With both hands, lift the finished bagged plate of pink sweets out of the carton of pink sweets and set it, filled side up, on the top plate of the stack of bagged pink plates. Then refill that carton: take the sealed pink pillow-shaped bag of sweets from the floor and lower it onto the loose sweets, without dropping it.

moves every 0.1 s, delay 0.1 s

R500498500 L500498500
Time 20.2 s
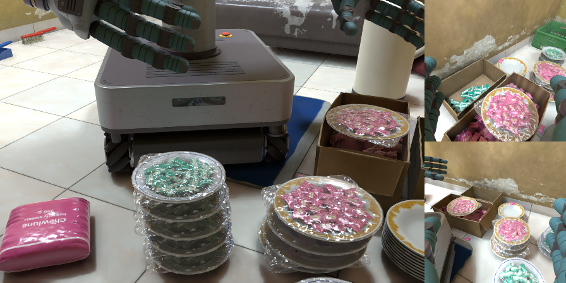C527 R487538442596528502501502400202t500381732i537616735m500616735r463616735e371413475 L618558527526532409405493470202t500620732i537383734m500383734r463383734e630424614

R499501500 L500501500
R499507500e501510500 L500507500e500509500
R500513501e500516500 L499512501e500515500
R500512502e499515500 L499512501e500515500
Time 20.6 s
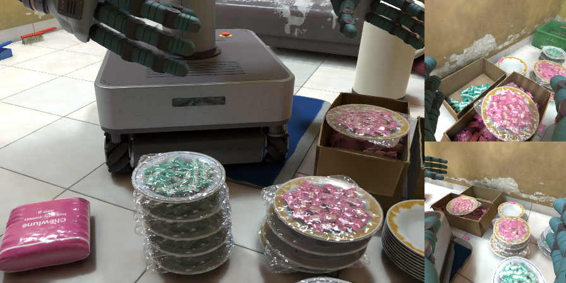C527 R487541442596528502501502400202t500381732i537616735m500616735r463616735e371414475 L618561527526533409405493470202t500620732i537383734m500383734r463383734e630425614

R500504500
hold
L500498500
hold
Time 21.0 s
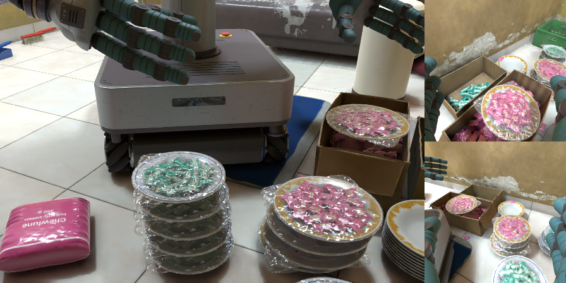C527 R487543442596528502501502400202t500381732i537616735m500616735r463616735e371418475 L618563527526532409405493470202t500620732i537383734m500383734r463383734e630429614

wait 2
Lt500505497i500495497m500495497r500495497
Lt500515490i500485491m500485491r500485491
Lt500525483i500481489m500481489r500481489
Lt500526480i500481488m500481488r500481488
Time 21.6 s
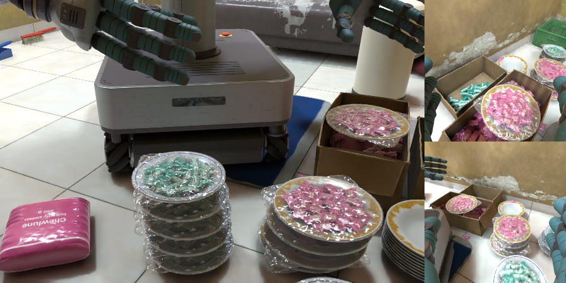C527 R487543442596528502501502400202t500381732i537616735m500616735r463616735e371418475 L618563527526532409405493470202t500628726i537374729m500374729r463374729e630429614

Li500481488m500481488r500481488
Li500487491m500487491r500487491
Lt500504496
hold
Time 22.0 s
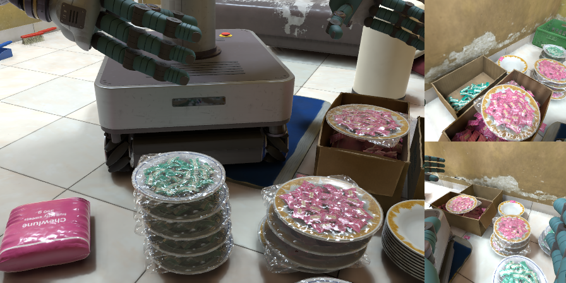C527 R487543442596528502501502400202t500381732i537616735m500616735r463616735e371418475 L618563527526532409405493470202t500649709i537353716m500353716r463353716e630429614

hold
R501498501501500500500 L499498500501500501500
R504498501503500500500t500502500i500498500m500498500r500498500 L499498498502500502500t500497503i500504501m500504501r500504501
R512498502507499501500t500508500i500492500m500492500r500492500 L498498495506501505500t500491509i500510505m500510505r500510505
R521499502510498502500t500511500i500488500m500488500r500488500 L497497492510501508500t500488511i500513508m500513508r500513508
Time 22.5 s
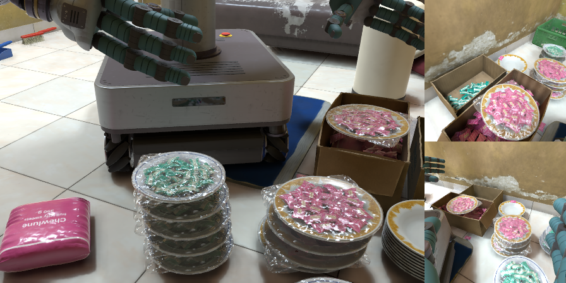C527 R488543442596528502501504400202t500381732i537616735m500616735r463616735e372418474 L618563527526534410405492470202t500649709i537353715m500353715r463353715e631427613

R527498503513497503500t500510500i500489500m500489500r500489500 L496495490513502510500t500487511i500512509m500512509r500512509
R529498503515496504500t500508499i500489499m500489499r500489499 L495495489515503511500t500495504i500502501m500502501r500502501
R529498502516495505500t500507499i500489499m500489499r500489499 L496495487516504512500t500490506i500504502m500504502r500504502
R530499502516495505500t500506500i500489500m500489500r500489500 L496496487517504511500t500496503i500503502m500503502r500503502
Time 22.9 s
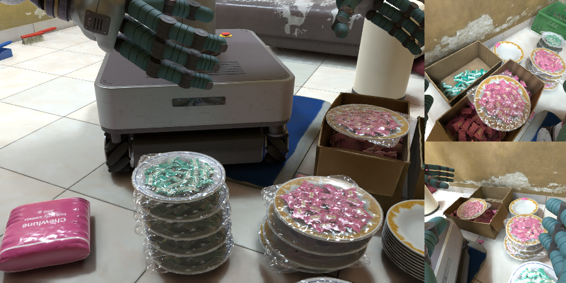C527 R498543443595530511504523403178t500394732i537601735m500601735r463601735e382416466 L616563523519552416406485469202t500637720i537366724m500366724r463366724e640414606

R531498502516495505500t500507500i500488500m500488500r500488500 L495498487517504510500t500495502
R532499503516495505500t500508500i500487500m500487500r500487500 L494500487517503510500t500491504i500507503m500507503r500507503
R534500504515495507500t500509500i500488500m500488500r500488500 L495505485518501509500t500501500i500501500m500501500r500501500
R535503508515496509500t500509499i500495500m500495500r500495500 L494510484519500507500t500497502i500502501m500502501r500502501
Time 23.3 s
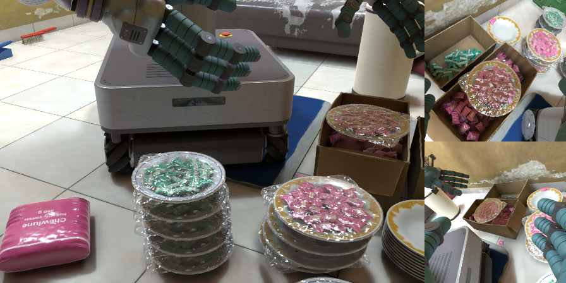C527 R511543444591531526509547412154t500402732i537585734m500585734r463585734e401414458 L613564518506572431408477468202t500630724i537370726m500370726r463370726e649397589

R537508512514498510500t500510499i500495500m500495500r500495500 L493514483519498506500t500492504i500503502m500503502r500503502
R537513516514500511500t500510500i500496500m500496500r500496500 L492517483518495505500t500503499i500498500m500498500r500498500
R537517520513502513500t500511500 L492518482517491503500t500502499i500498499m500498499r500498499e492497421
R535518520510503514500t500504500i500496500m500496500r500496500 L492518483516490501500t500507497i500497499m500497499r500497499e486500419
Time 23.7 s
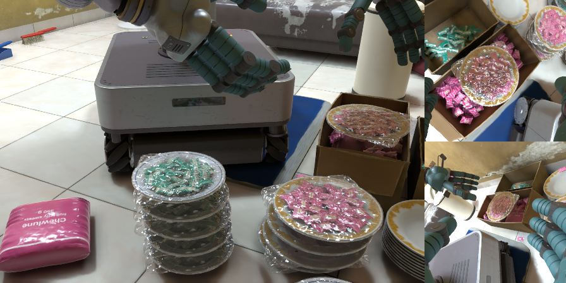C527 R526547449585536538505567426136t500414732i537577734m500577734r463577734e421415454 L610571513500587451412477459202t500627726i537372727m500372727r463372727e650390564

R526513516506504511500i500499500m500499500r500499500 L494513488512491499500
R516507510503504507500t500503500 L496508492508493498500e484502444
R510504507502503505500t500507500i500498500m500498500r500498500 L495506495506495499500e479499438
R510505507502503505500t500503500i500501500m500501500r500501500 L496506494505495499500e470499425
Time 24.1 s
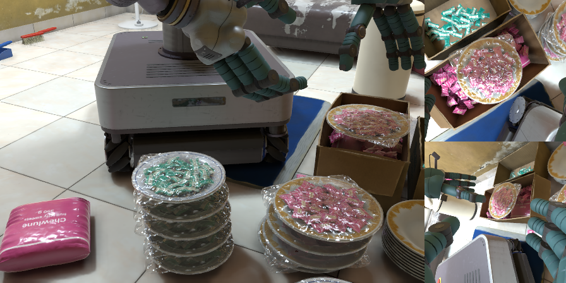C527 R538554456581544540490576435128t500418732i537575734m500575734r463575734e433414452 L607577508504594467419484444202t500633724i537369726m500369726r463369726e645391539

R511505507503503505500 L498506494505495499500e460500418
R511505507502503505500 L498506495505494498500e453501418
R511504508502503505500 L499505494505494498500e444504419
R512505509502504505500 L498506494505493498500e436507421
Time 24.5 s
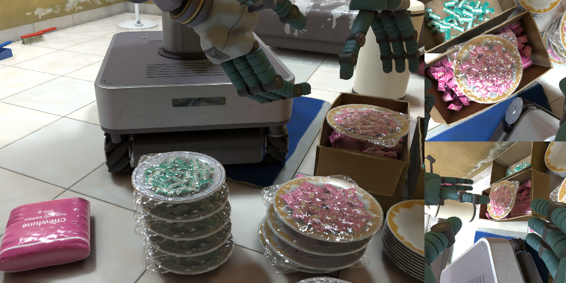C527 R542557458579548538482577439125t500422732i537575734m500575734r463575734e437412452 L606580507506596472424487437202t500633724i537369726m500369726r463369726e632391511

R513505508503505506500 L498506494505493498500e430510427
R512505508503504506500 L498506495505493497500e427513435
R514506509503505506500 L499507494505492497500e421516441
R517508511503507508500 L498509495505489497500e415520447
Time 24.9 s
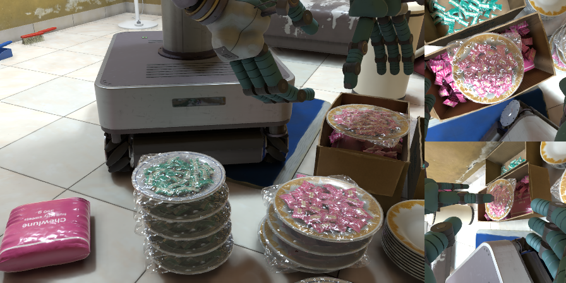C527 R548560462577553536472578444125t500422732i537575734m500575734r463575734e441411451 L605583505509597479431491429202t500633724i537369726m500369726r463369726e609394485

R520509514503509510500 L499510494506487497500e416520456
R522511515503511511500 L499512496506486497500e429519469
R524512517504513512500 L499513496506486497500e448516481
R522514519505514512500 L499512499506487498500e466512489
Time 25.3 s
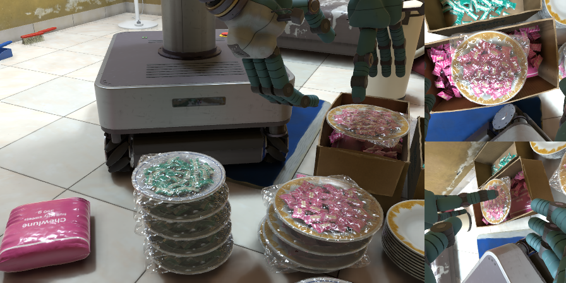C527 R556565466573561529455576453125t500422732i537576734m500576734r463575734e446410451 L605588504513598488445497417202t500633724i537369726m500369726r463369726e581400470

R518514518506514512500 L499509498505489500500e477509493
R511513516506513510500 L499505499503493500500e484507496
R506511513505512508500 L500502500e489506498
R502508510504508506500 L500500500e492505499
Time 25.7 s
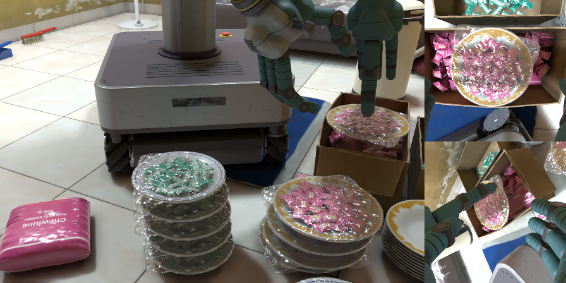C527 R564572473567571521435570471126t500422732i537576734m500576734r463575734e450413453 L605593503514599497460503409202t500633724i537369726m500369726r463369726e573403467

R500504505502504503500 Le494504499
hold
R498499501
hold
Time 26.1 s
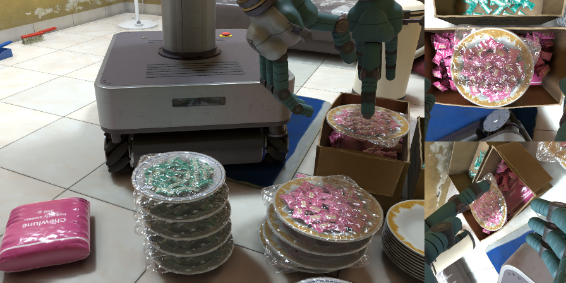C527 R564575475564574519429567479126t500422732i537576734m500576734r463576734e449416454 L605593503515599497460503409202t500633724i537369726m500369726r463369726e570404466

R500498501500500500500
L499499500500499500500
hold
L500498501
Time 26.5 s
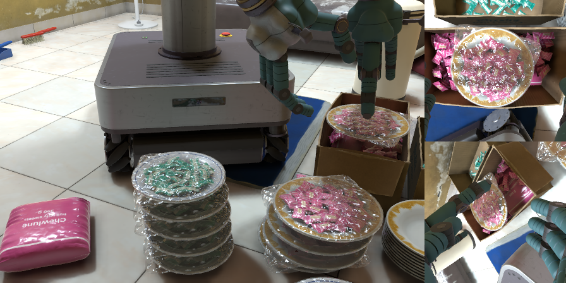C527 R564575476564574519429567479126t500422732i537576734m500576734r463576734e449416454 L605593503515599497460503408202t500633724i537369726m500369726r463369726e570404466

hold
hold
R499497501 L499496501
hold
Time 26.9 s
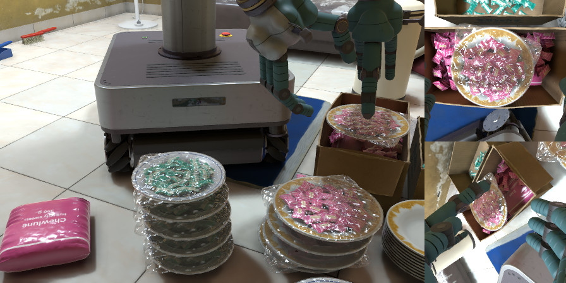C527 R564575476564574519429567479126t500422732i537576734m500576734r463576734e449416454 L605593504515599497460503408202t500633724i537369726m500369726r463369726e570404467

hold
hold
Rt500502500i500497500m500497500r500497500 L501500501
R500500502t500507500i500492500m500492500r500492500 L501502501e494507500
